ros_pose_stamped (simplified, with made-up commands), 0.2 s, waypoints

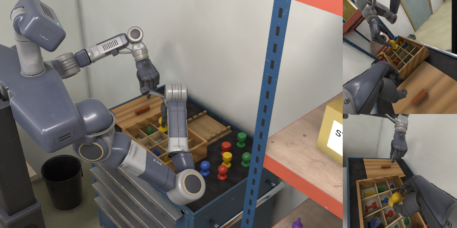R 454 -59 151, -11 17 -98, 74 68 4, 17, tips 15 24 124, 15 67 126, 7 44 65, -10 42 58, -22 41 52. L 532 154 127, 0 -3 -100, 22 97 -3, 18, tips 15 -24 124, 15 -70 125, 6 -43 74, -10 -40 66, -22 -39 59. Base. Camera -350 -1043 1090, 53 62 -58, 76 -65 0
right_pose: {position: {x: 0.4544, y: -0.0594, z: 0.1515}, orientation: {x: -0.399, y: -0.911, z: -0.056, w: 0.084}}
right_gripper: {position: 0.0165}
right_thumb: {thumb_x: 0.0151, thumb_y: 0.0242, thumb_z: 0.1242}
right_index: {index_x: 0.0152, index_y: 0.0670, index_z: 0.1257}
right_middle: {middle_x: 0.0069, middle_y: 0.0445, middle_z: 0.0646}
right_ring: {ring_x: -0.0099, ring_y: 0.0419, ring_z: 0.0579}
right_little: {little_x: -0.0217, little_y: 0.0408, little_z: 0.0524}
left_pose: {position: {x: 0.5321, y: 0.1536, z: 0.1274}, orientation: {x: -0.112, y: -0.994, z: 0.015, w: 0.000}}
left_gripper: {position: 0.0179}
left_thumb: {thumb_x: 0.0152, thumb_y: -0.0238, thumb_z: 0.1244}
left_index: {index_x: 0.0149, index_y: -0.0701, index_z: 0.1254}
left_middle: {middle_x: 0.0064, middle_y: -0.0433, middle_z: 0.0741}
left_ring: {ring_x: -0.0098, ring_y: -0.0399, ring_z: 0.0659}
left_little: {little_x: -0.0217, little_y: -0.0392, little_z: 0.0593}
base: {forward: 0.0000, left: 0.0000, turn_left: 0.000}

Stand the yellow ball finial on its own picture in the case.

right_pose: {position: {x: 0.4279, y: -0.0139, z: 0.1502}, orientation: {x: -0.393, y: -0.914, z: -0.057, w: 0.083}}
right_gripper: {position: 0.0012}
right_thumb: {thumb_x: 0.0160, thumb_y: 0.0316, thumb_z: 0.1226}
right_index: {index_x: 0.0160, index_y: 0.0602, index_z: 0.1238}
right_middle: {middle_x: 0.0069, middle_y: 0.0446, middle_z: 0.0647}
right_ring: {ring_x: -0.0099, ring_y: 0.0420, ring_z: 0.0577}
right_little: {little_x: -0.0214, little_y: 0.0408, little_z: 0.0523}
left_pose: {position: {x: 0.5321, y: 0.1534, z: 0.1276}, orientation: {x: -0.112, y: -0.994, z: 0.016, w: 0.000}}
left_gripper: {position: 0.0180}
left_thumb: {thumb_x: 0.0152, thumb_y: -0.0240, thumb_z: 0.1244}
left_index: {index_x: 0.0145, index_y: -0.0697, index_z: 0.1259}
left_middle: {middle_x: 0.0063, middle_y: -0.0433, middle_z: 0.0737}
left_ring: {ring_x: -0.0098, ring_y: -0.0400, ring_z: 0.0660}
left_little: {little_x: -0.0213, little_y: -0.0392, little_z: 0.0586}
base: {forward: -0.0001, left: 0.0002, turn_left: 0.000}
